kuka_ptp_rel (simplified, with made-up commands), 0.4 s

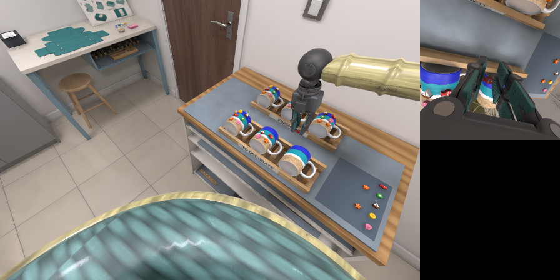R joints 105 27 75 107 101 92 -90, 666 -30 950, -5 -23 -97, -22 -95 24, 21. Torso joints 599. Base. Camera 114 38 1439, 52 31 -80, 52 -86 0

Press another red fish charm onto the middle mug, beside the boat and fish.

PTP_REL {A1 -0.01, A2 -12.31, A3 -0.67, A4 -7.63, A5 3.67, A6 3.92, A7 3.54}
GRIP(0.0)
